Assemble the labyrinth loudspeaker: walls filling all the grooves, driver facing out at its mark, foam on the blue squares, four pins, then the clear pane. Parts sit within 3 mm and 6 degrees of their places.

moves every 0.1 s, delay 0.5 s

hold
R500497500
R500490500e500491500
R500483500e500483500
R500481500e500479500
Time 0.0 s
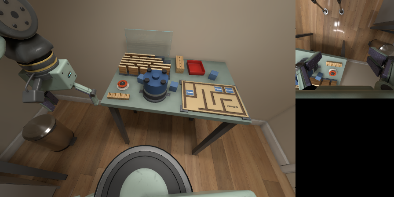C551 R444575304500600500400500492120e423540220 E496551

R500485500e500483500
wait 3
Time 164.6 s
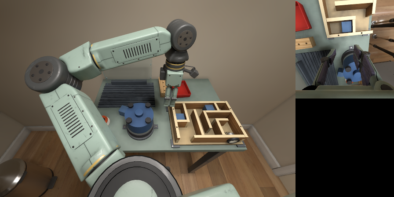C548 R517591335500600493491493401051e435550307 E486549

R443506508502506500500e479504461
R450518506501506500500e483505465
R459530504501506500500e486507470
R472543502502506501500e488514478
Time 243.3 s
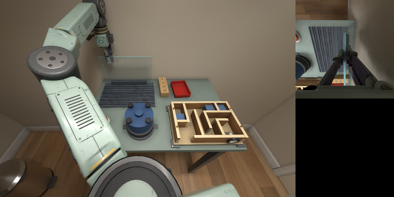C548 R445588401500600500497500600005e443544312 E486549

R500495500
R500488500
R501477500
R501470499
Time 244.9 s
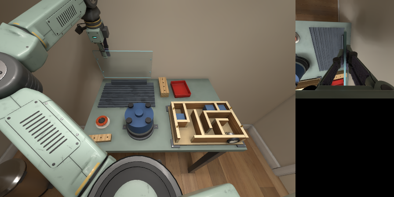C548 R445574389498596527497473596005e424541284 E486549

R500498489507500499500
R500498493
R500499497502500498500
hold
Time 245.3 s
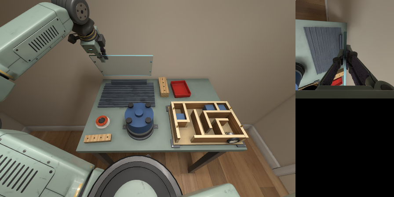C548 R445573378498586551497449586005e415546265 E486549

hold
hold
B498499499
B493496495
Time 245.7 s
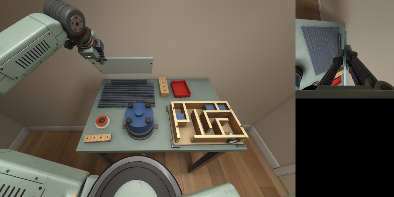C548 R445573374498583556497444583005e413548260 E486549

B485491489
B476485483
B469481477
B462477472
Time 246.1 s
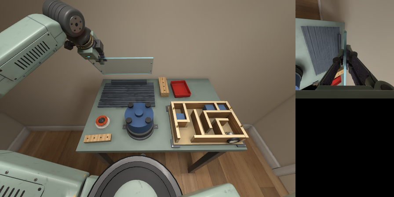C548 R445573374498583556497444583005e413548260 E486549

B456473468
B449469464
R501497499502500499500 B444467460
R500498499 B440465457
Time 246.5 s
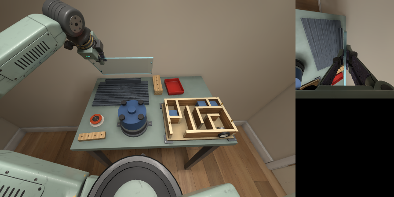C548 R445573374498583556497444583005e413548260 E486549

B439464456
B438463455
B437463454
B438464455
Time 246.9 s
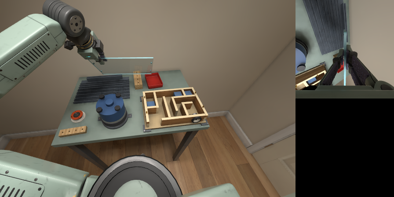C548 R445573374498583556497444583005e413548259 E486549

B439465456
B442466458
B445467460
B450470464
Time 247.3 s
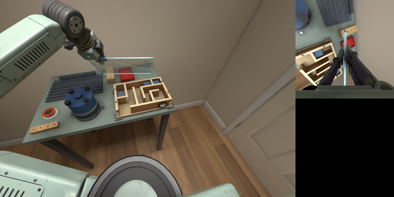C548 R445573374498582557497443582005e413548259 E486549

B456473468
B462477472
B470482478
B477486483
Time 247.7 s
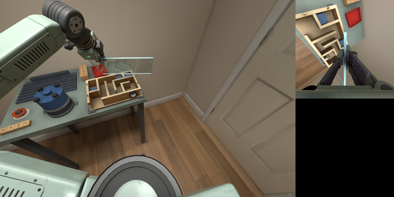C548 R445573374498582557497443582005e413548259 E486549

B486491489
B493496495
hold
hold
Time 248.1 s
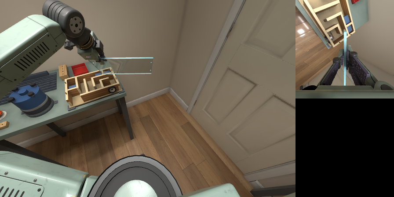C548 R445573374498582557497443582005e411548260 E486549

hold
hold
hold
hold
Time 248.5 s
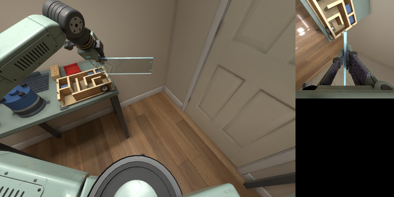C548 R445573374498582557497443582005e413548259 E486549

R496502499503499499500
R490505498505498500500
R481511496509496501500
R474515495513494502500
R467520494517492503500
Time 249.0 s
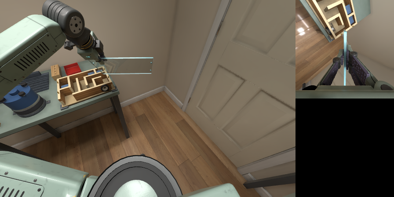C548 R445573374498582557497443582005e413548259 E486549

R464521493518492504500
R464521493518493504500
R464521493518493504500
R464522493518492504500
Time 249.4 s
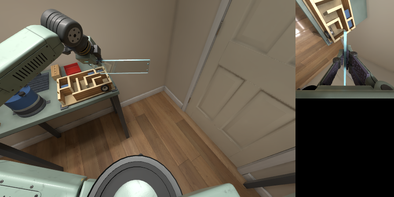C548 R438577373492575566494434575005e411553251 E486549

R463522492519492504500
R464521492519492504500e509565474
R463521492518492504500
R465521493517493504500
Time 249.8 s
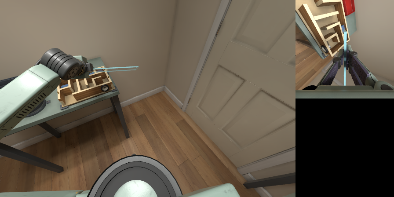C548 R422587370477553582492415552005e409568237 E486549

R465521493516493503500
R470519494514494503500e538584498
R478514496511495503500e548588510
R484512497510496502500e553581519
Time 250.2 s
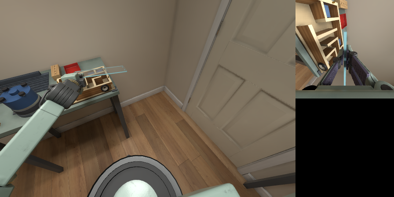C548 R409595367466531588493405531005e412594226 E486549

R485512496510496501500e553567520
R485512496509496501500e551554521
R487512497509496502500e551546522
R492513498508497501500e543534519
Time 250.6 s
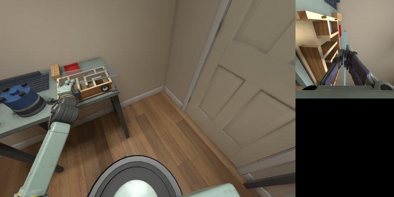C548 R396604365456512589497401512005e426626225 E486549

R496512499506498500500e530522512
R498507499e515510505
R500503500e507504502
hold
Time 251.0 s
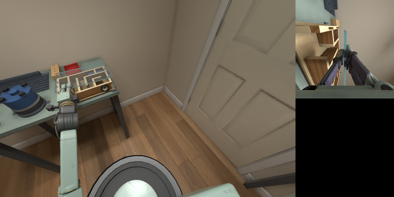C548 R390608363452502588500400502005e446649233 E486549

R501499500502500500500
R500499500
hold
hold
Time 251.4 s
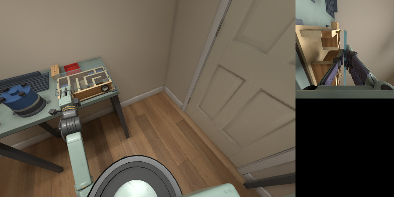C548 R389612363451498587500400498005e453655237 E486549

hold
hold
R500500497
R500502494501500499500e507504499
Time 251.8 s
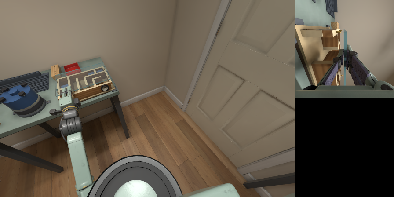C548 R389612363451498587501400498005e454655237 E486549

R500503495e509506502
R500503498e510506505
R500503500e510506507
R500503500e510505506
R500502501e509505507
R499502501e507504507
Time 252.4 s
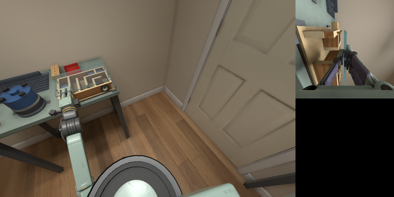C548 R389613362451498587500400498005e455656236 E486549

Re505503507
R499501501e505503507
R499501502e505502507
Re504502506
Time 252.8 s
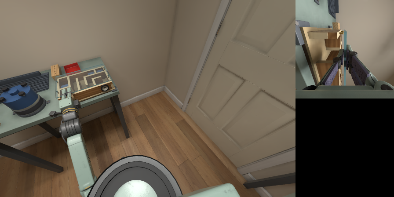C548 R389614361451498587501400498005e459658238 E486549

R500498501
hold
R500498501
R499499501
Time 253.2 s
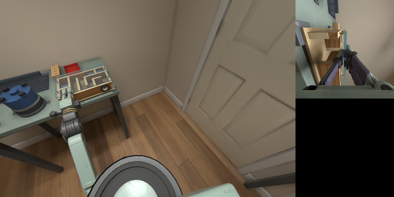C548 R389615362451498587501400498005e460658240 E486549

hold
R499500501
R500501501
R501502500
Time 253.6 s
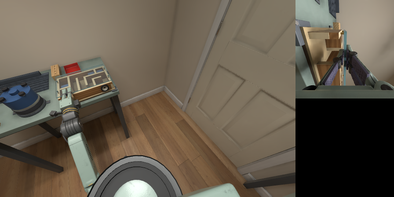C548 R389615362451499587500400498005e461659241 E486549

R501503499
R501503499
R501503499
R500503499
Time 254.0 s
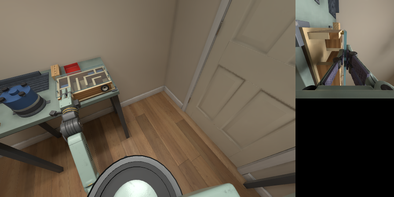C548 R388615363451498587500400498005e460659241 E486549

hold
hold
hold
R500500500499500500510
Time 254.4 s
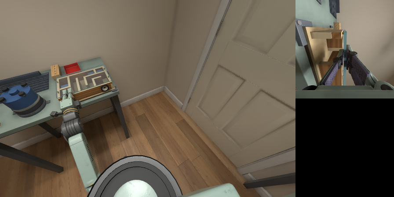C548 R389616362451498587500400498005e462659241 E486549

R500500500499500500508
hold
hold
R501501499
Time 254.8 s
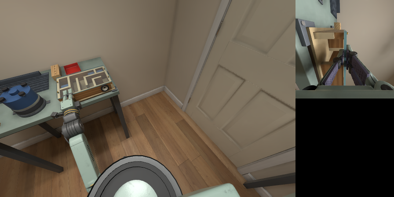C548 R389617362451498587501400498005e463660241 E486549

R503500494
R507500488
R511501479
R515499473500500500526e533510493
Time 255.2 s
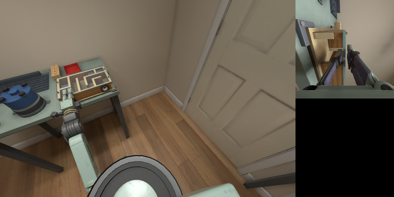C548 R389617362451499587501400499014e462659241 E486549

R516493470e532509493
R516486472e524506494
R513481477e512503494
R511478481e503500495
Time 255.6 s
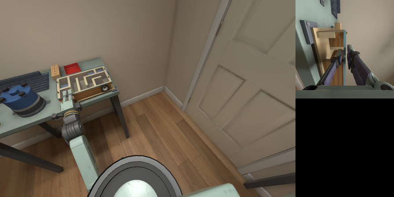C548 R391618358451499587500400499014e468662240 E486549

R507483488e499499496
R504489492e498499497
R502495496e499500498
Re499500499
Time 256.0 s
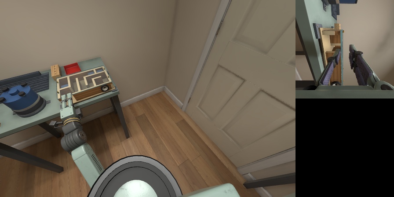C548 R398611345450498587501400499039e479664238 E486549

hold
hold
hold
hold
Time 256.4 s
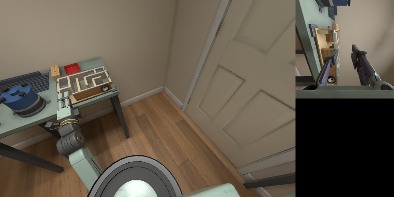C548 R400608343450499587500400499040e478664237 E486549

hold
hold
hold
hold
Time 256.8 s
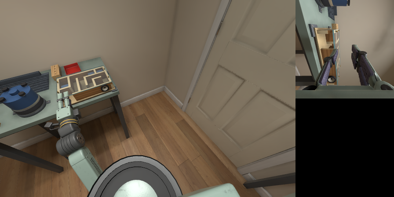C548 R400607343451499587501400499040e478664237 E486549

hold
hold
hold
hold
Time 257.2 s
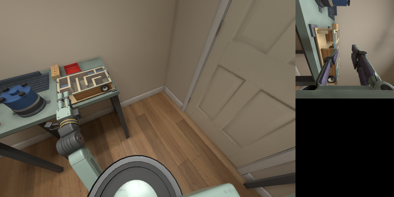C548 R400607343451499587501400499040e478664237 E486549

done
